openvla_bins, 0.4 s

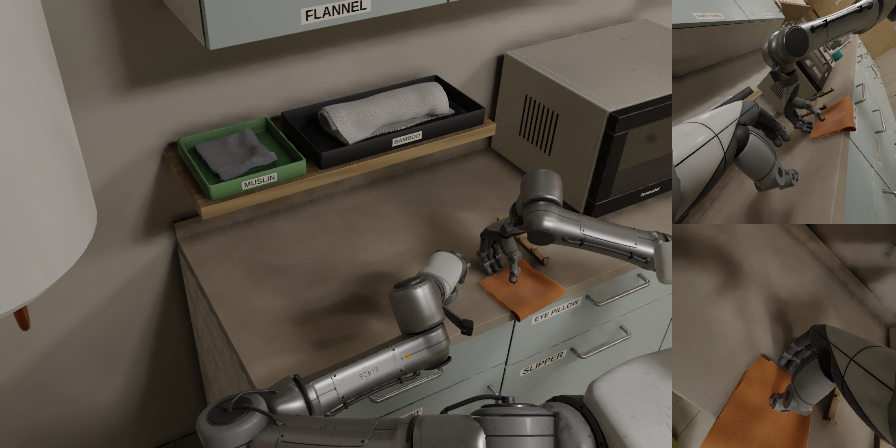R 352 103 1466, 16 90 40, -50 -28 82, 46, tips 13 20 134, 25 82 135, 6 82 135, -11 82 132. L 219 128 1308, 16 43 89, -41 85 -34, 45, tips 14 -20 134, 25 -81 135, 7 -81 135, -11 -82 131. Base. Camera 996, -1 -80 -61

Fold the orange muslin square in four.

132 132 122 128 128 128 112 128 128 128 128 128 128 128 128 128 128 128 128 128 128 128 128 128 128 111 128 128 128 128 128 128 128 128 128 128 128 128 128 128 128
